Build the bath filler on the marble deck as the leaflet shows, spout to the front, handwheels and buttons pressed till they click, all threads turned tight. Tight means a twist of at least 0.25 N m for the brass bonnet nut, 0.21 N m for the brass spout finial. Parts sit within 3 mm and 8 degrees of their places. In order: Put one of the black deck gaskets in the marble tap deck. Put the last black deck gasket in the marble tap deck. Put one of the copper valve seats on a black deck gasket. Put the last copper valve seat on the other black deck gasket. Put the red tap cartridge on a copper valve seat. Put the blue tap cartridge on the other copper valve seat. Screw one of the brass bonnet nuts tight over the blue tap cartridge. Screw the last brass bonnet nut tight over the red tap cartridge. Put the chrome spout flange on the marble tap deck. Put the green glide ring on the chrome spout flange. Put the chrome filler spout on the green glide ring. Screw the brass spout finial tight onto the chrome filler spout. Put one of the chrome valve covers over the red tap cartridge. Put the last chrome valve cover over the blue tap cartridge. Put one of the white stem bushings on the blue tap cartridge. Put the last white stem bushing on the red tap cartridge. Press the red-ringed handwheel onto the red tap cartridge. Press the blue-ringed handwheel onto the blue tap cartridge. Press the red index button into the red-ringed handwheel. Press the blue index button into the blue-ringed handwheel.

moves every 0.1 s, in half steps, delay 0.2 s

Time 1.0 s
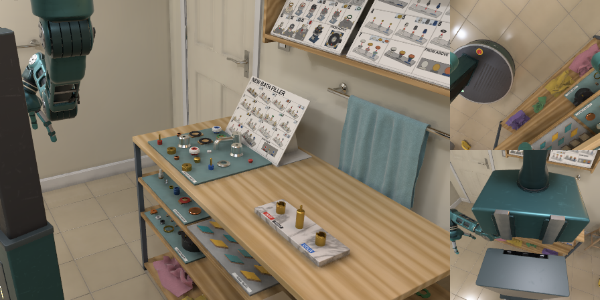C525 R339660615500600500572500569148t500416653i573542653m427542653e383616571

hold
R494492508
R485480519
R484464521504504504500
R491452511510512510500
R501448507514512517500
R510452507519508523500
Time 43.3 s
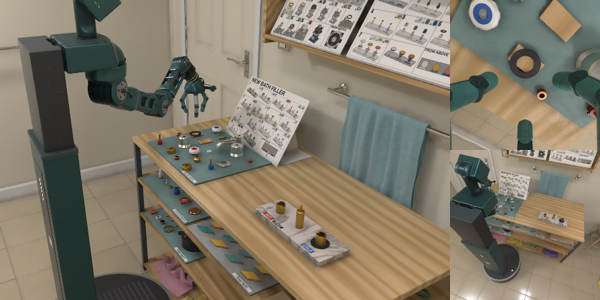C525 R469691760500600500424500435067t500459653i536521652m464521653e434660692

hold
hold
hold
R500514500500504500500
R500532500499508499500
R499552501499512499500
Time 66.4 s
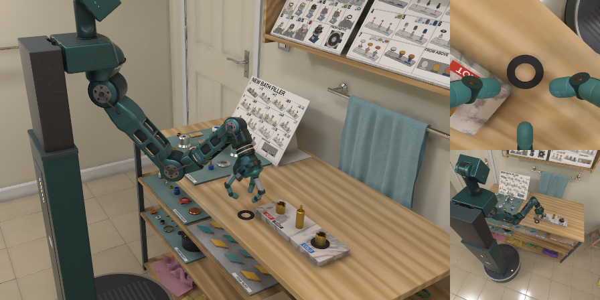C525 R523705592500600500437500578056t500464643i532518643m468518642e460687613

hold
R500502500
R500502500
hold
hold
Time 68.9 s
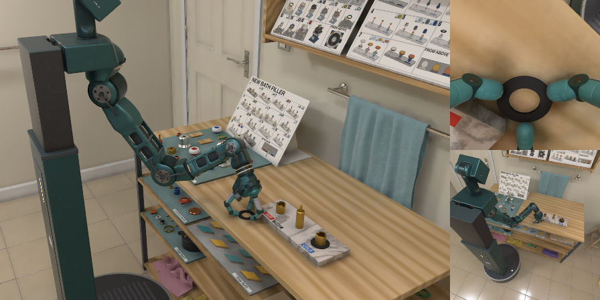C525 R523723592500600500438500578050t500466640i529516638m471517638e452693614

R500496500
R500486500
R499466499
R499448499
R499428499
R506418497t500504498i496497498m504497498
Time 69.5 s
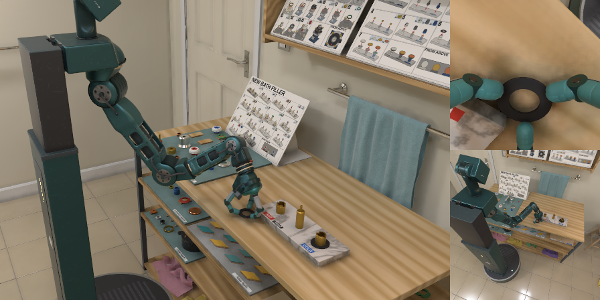C525 R523720592500600500438500578048t500467641i528516638m472516638e453692614

R534434495
R567460495i497497499m504497499
R588484494
R594494494
R592500492
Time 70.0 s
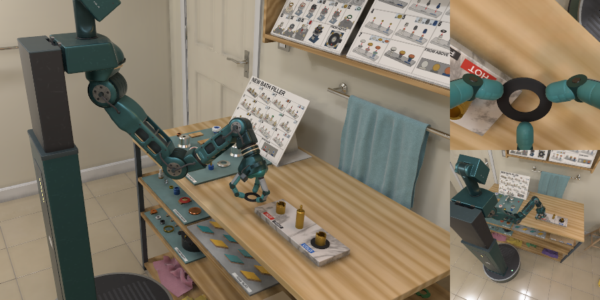C525 R529704591500600500438500578048t500467640i528516638m472516638e464683613

R588504494i497497498m503497498
R560512496i497497499m503497499
R530520499i497497499m503496499
R508516500i497496499m503496499
Ri497496498m503496498
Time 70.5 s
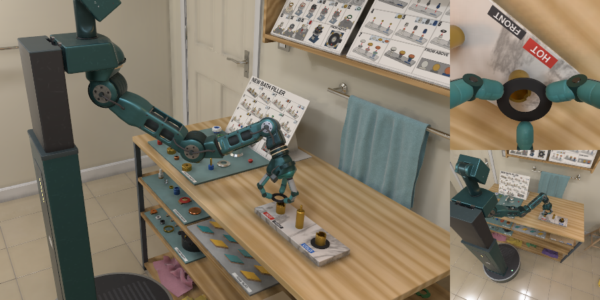C525 R550704589499600500438499578048t500467640i528516638m472516638e478667611

Ri497496499m503496498
Ri497496498m503496498
R500502500i497496498m503496498
R500508500i497496498m503496498
R500516500i497496498m503496498
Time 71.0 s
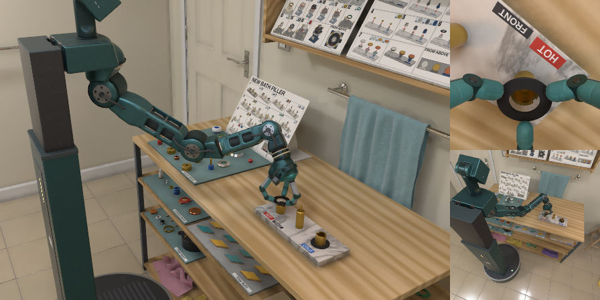C525 R552706589500600500438500578048t500467640i528516638m472516639e478667611

R500520500i497496498m503496498
R500518500i497496498m503496498
R499518501i497496499m502496499
R500522500i497496499m503496499
R500526500i497496499m503496499
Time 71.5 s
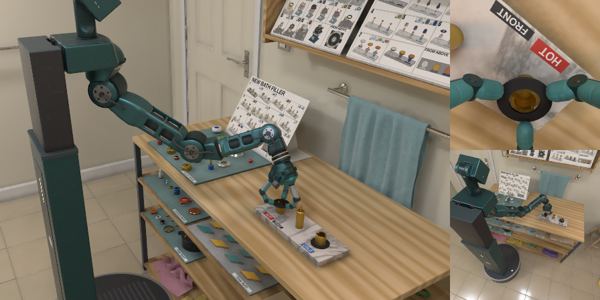C525 R552710589500600500438500578048t500467640i528516638m472516638e477668611

R500528500i497496498m503496498
R500524500i497496498m503496498
R500518500t500504497i498497498m502497498
R500506500t500501500i499499500m501499500
R500498500t500499501i500500501m500500501
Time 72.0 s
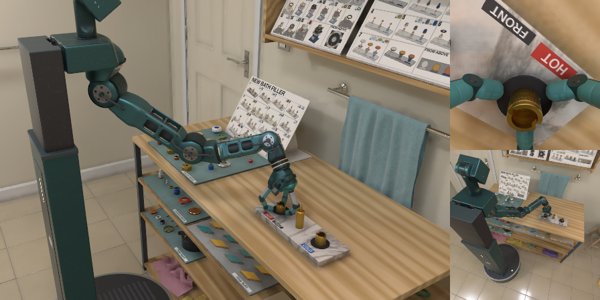C525 R552716589500600500438500578049t500467640i528516639m472516639e476669612

Ri501501503m499501503
Rt500498503i502501504m498501504
Rt500498503i502501503
Rm497502503
Rt500499501
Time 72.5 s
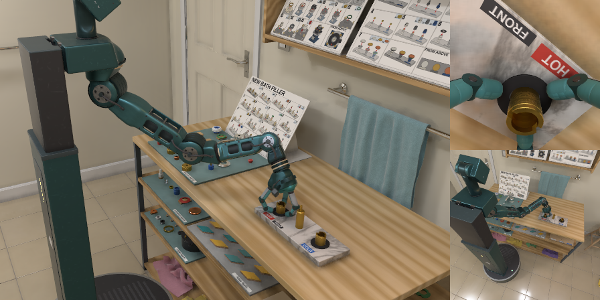C525 R552717589500600500438500578051t500466642i529517641m472516640e476670612

Rm496502503
hold
Rt500499501m495503503
Rt500499501
Rm495503503
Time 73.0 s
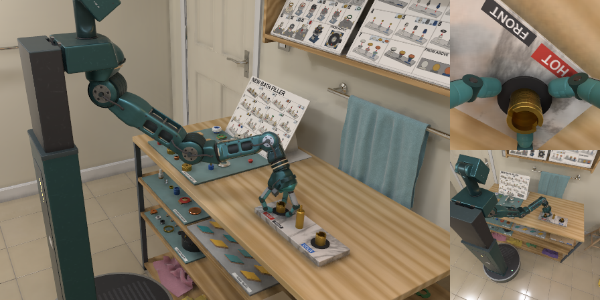C525 R552716589500600500438500578053t500464644i530518643m471517642e476670611

hold
Rm500500499
R500502503t500496504i502501504m499501503
R500496503t500495504
R500492503i502501503m500500502
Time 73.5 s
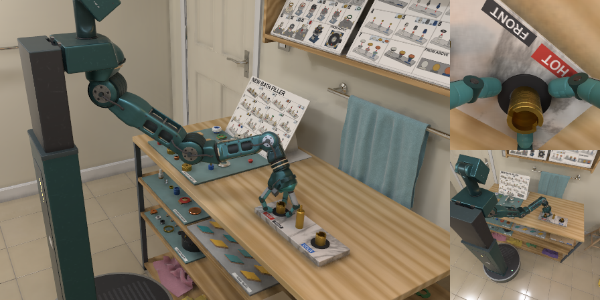C525 R552716589500600500438500578056t500464644i531518643m468519644e476670611

R500490500t500497501
R500478500
R500462500t500501499i501501500m500500499
R500458500m499501500
R500468500
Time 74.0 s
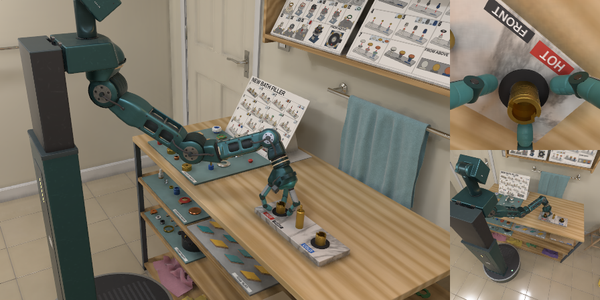C525 R552712589500600500438500578061t500460648i533519646m467519647e476669612

R500482500t500500499
hold
hold
hold
R500484500t500504495i496498493m504498493
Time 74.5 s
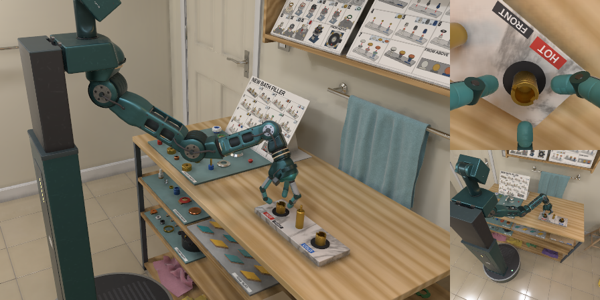C525 R552707589500600500438500578062t500460647i534519646m466520647e478667611

R499462501t500511490i491495490m509495490
R497436511499498499500t500511491i491495491m510495491
R491424528i491495496m509495496
R482442559499494501500t500503499i498499499
R474474588500492503500t500502500i496498500
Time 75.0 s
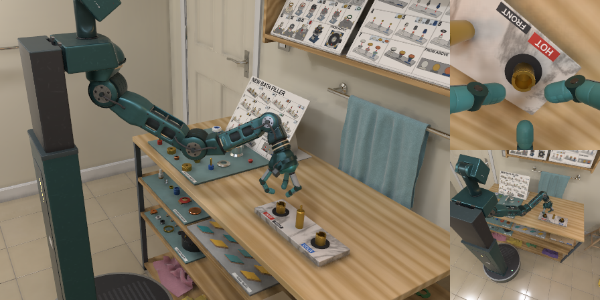C525 R551697591501600500437501578042t500471637i525515637m475515637e479666612

R466498607500488503500t500503500
R465504608500488500500t500495502i496497498m504498498
R463506607500488500500t500503500i499499500m500500499
R462506605501486501500t500503499
R461506607501486501500
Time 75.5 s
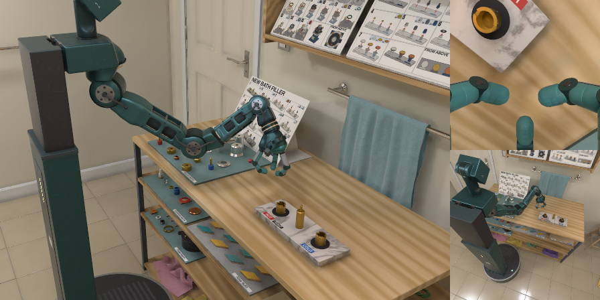C525 R544692615501600499431501572033t500472638i520512636m480511636e476670623

R459508605501486501500
R458506606501484501500
R456506605500482503500
R454504602500484500500
R452506601500484500500
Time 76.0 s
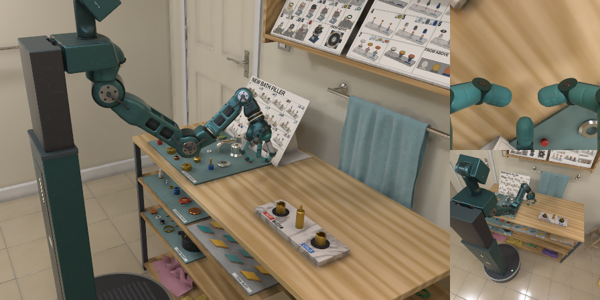C525 R533694642501600500422501562031t500476636i520512637m479512636e469676637

R451506599501482501500
R449506601501482501500
R448506599501482501500
R445504599500482500500
R444504598500480500500
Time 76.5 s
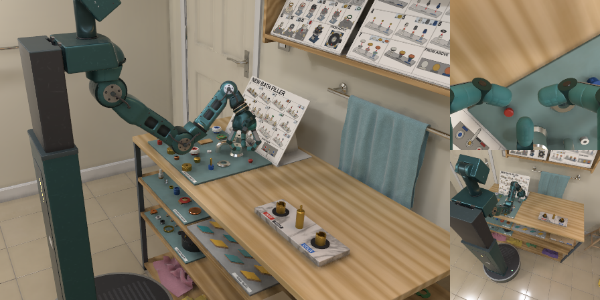C525 R520695668501600500413501550031t500476636i520512637m479512636e461679650

R441506598500480500500
R440506593501482501500
R438504592501482501500
R437504593501482501500
R436504592500482500500
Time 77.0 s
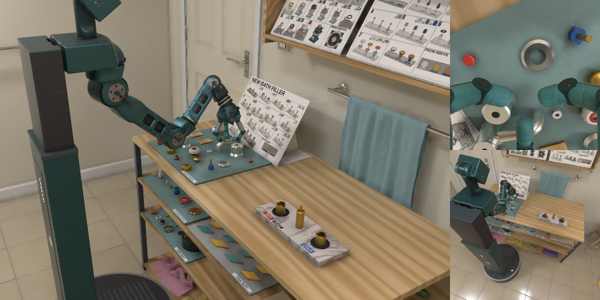C525 R505697693500600500406501534031t500476636i520512637m479512636e452680662

R431506590500482500500
R430506589500482500500
R429506587501482501500
R427504586501482501500
R427504583501484501500
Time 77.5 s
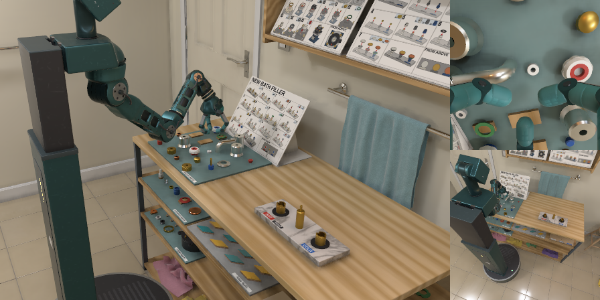C525 R488698717501600499402501518031t500476636i520512637m479512636e442678673

R427506583501484501500
R424506583500484500500
R423506582500486500500
R422504580503488500500
R422506577503488500500
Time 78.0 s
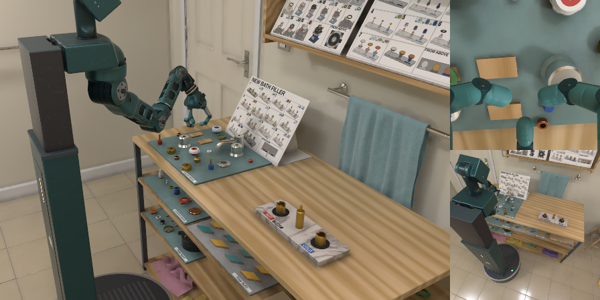C525 R469700738500600499400500504031t500476636i520512637m479512636e431673684

R425510572501488501500
R435516562500490500500
R459522539
R484524515503498500500
hold
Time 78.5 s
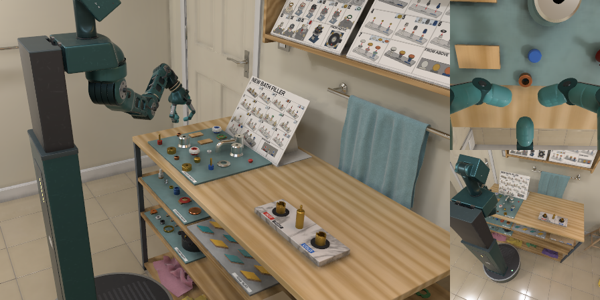C525 R450703757500600499400500494031t500476636i520512637m479512636e421664693

R503504497
R501500499500500500500
hold
hold
R503512500
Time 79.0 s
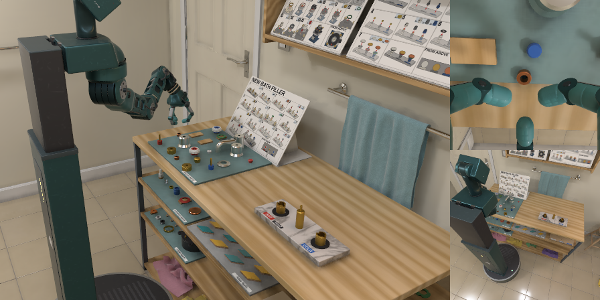C525 R449705757500600500400500494031t500476636i520512637m479512636e420664694

R503526500
R503546500
R500556500
R500552500
R500540500
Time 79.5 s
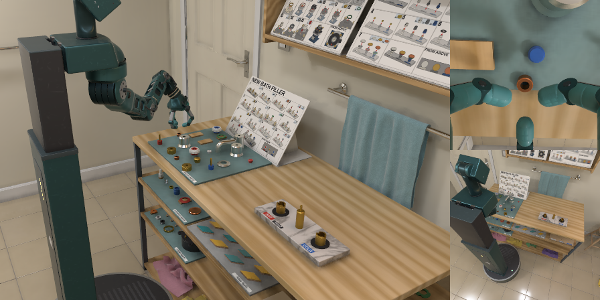C525 R450712758500600499400500494031t500476636i520512637m479512636e420665693

R500526500
R500518500
R500508500
hold
hold
